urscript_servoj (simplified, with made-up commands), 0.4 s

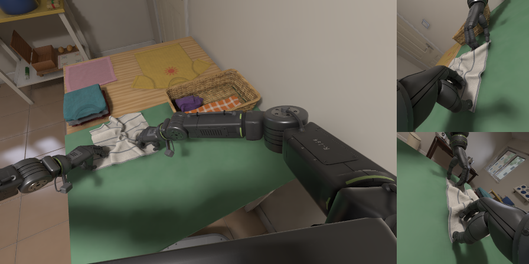R joints 63 12 -97 77 67 -24 -2, 491 130 817, 7 19 -98, 32 93 20, 33, tips 12 18 104, 18 63 105, 4 64 105, -11 64 102, -23 66 91. L joints 68 76 -112 103 47 -1 24, 456 313 817, 17 -12 -98, -80 56 -21, 33, tips 11 -18 104, 17 -64 105, 4 -64 105, -11 -64 102, -23 -65 91. Torso joints 753. Base. Head -8 55. Camera 123 -9 1412, 57 -8 -82, -14 -99 0
right: servoj([1.0982, 0.2136, -1.6956, 1.3424, 1.1767, -0.4137, -0.0327])
right: rq_move(151)
right: set_thumb([0.012, 0.018, 0.104])
right: set_index([0.018, 0.063, 0.105])
right: set_middle([0.004, 0.064, 0.105])
right: set_ring([-0.011, 0.064, 0.102])
right: set_little([-0.023, 0.066, 0.091])
left: servoj([1.1951, 1.3189, -1.9599, 1.7995, 0.8274, -0.0190, 0.4226])
left: rq_move(151)
left: set_thumb([0.011, -0.018, 0.104])
left: set_index([0.017, -0.064, 0.105])
left: set_middle([0.004, -0.064, 0.105])
left: set_ring([-0.011, -0.064, 0.102])
left: set_little([-0.023, -0.065, 0.091])
set_torso([0.753])
set_base([0.000, 0.000, 0.0000])
set_head([-0.1391, 0.9583])

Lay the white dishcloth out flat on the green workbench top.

right: servoj([1.1520, 0.1347, -1.7257, 1.2897, 1.2043, -0.6107, 0.0112])
right: rq_move(117)
right: set_thumb([0.014, 0.007, 0.105])
left: servoj([1.6309, 1.1925, -2.4357, 1.8083, 0.9727, -0.1421, 0.4449])
left: rq_move(119)
left: set_thumb([0.013, -0.008, 0.105])
left: set_little([-0.023, -0.066, 0.091])
